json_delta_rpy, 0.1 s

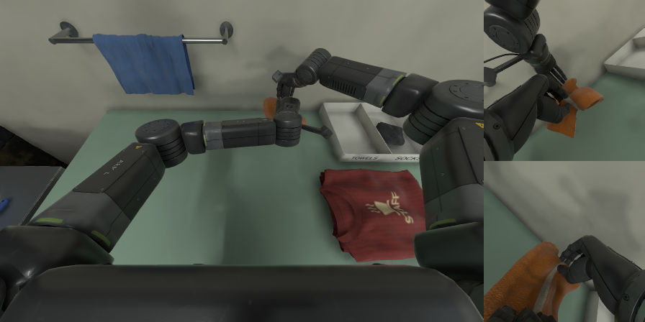R 673 -170 147, 6 1 -100, 97 22 6, 5, tips 17 40 123, 21 61 126, 4 60 126, -12 54 122, -28 55 109. L 548 -174 159, 47 -12 -88, -85 22 -48, 6, tips 17 -41 122, 21 -63 126, 4 -62 126, -12 -56 122, -27 -57 109. Base. Head 0 54. Camera 85 -2 574, 55 0 -84, 0 -100 0

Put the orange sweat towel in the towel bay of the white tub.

{"right": {"position": {"x": -10.1, "y": 4.2, "z": -1.3}, "grip": 0.00}, "left": {"position": {"x": -10.1, "y": 4.0, "z": -0.9}, "grip": 0.00}}
